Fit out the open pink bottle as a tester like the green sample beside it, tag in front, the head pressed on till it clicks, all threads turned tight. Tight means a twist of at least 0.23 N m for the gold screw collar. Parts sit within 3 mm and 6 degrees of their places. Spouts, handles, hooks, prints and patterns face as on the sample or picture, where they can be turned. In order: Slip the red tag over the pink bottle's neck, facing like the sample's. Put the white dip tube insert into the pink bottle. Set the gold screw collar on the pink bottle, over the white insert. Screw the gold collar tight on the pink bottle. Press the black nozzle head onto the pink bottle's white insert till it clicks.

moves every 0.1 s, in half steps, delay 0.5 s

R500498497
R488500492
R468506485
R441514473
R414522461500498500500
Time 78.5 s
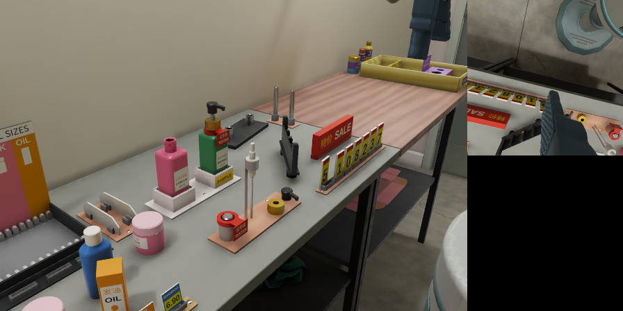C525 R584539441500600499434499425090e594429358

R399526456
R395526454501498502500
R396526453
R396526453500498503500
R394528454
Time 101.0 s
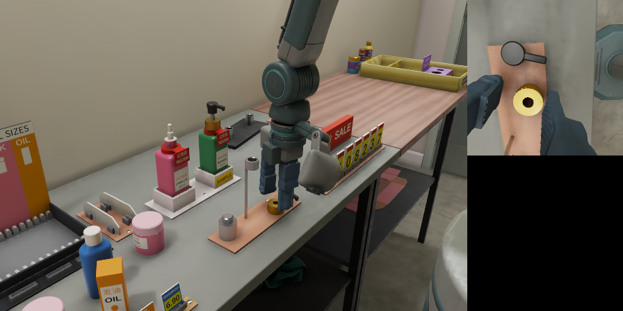C525 R525612428501600500551500414047e549460398

hold
R501498498
hold
hold
hold
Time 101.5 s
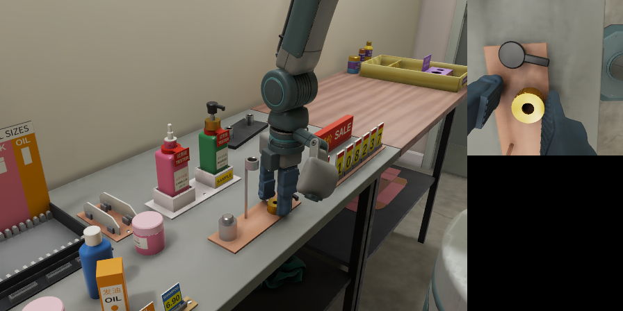C525 R525613428500600500551500414047e548461398

R501484498
R501466498
R501434498
R501406498
R499388497
R498386496
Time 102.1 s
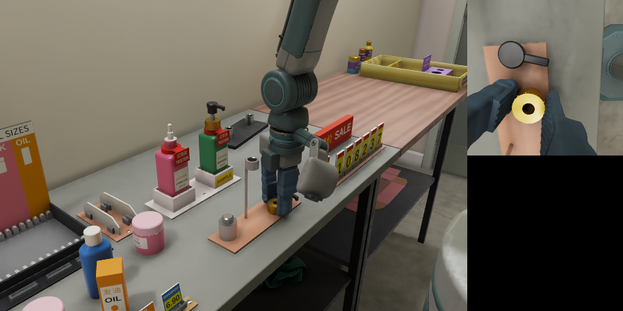C525 R525613428501600500551500414032e549461398

R477394500
R450406505
R419428510
R401448514
R391460515
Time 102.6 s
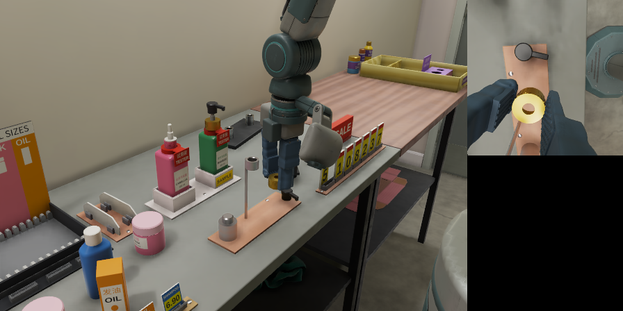C525 R525593428500600500551500414032e558447386

R391462515
R394460515
R395460513
R396462515
R399466515
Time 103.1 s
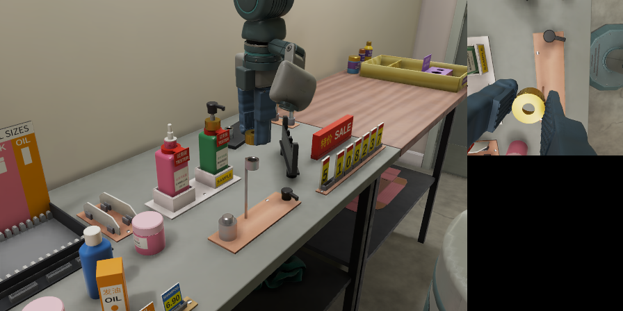C525 R510575431501600500551500414032e557444380

R422488510
R452508507501500503500
R480514502
hold
hold
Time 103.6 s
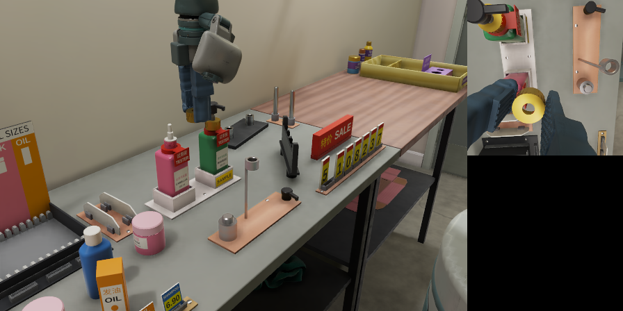C525 R480564435501600500551499414032e542454383

hold
hold
hold
R506508501
R510518503
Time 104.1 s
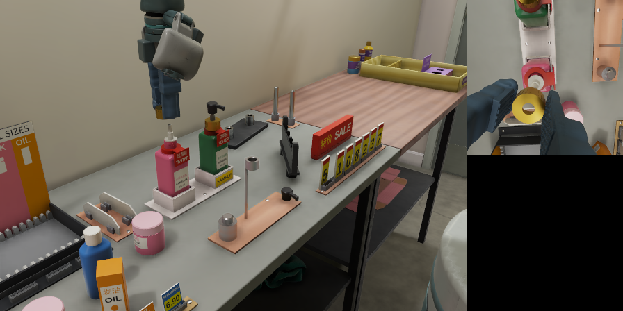C525 R470565437500600500551500414032e538458384

R511528504
R507532504
R503536502
R503536499
R501532498
R501524498
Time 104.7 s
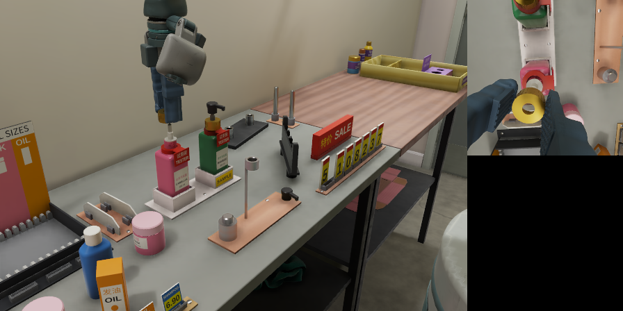C525 R471568437501600500551500414032e538459385

R501518498
R504516498
hold
hold
R499502497499522502500
